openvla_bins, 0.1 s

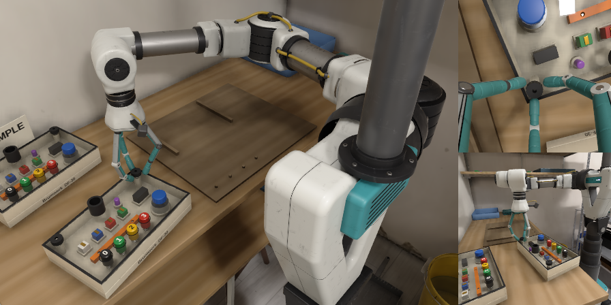R -226 46 946, -1 77 64, -99 9 -12, 29, tips 0 -21 199, 18 11 199, -18 10 200. Base. Camera 711, 0 -77 -64

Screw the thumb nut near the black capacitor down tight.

128 128 128 128 128 128 42 128 128 128 128 128 128 128 128 128 128 128 128
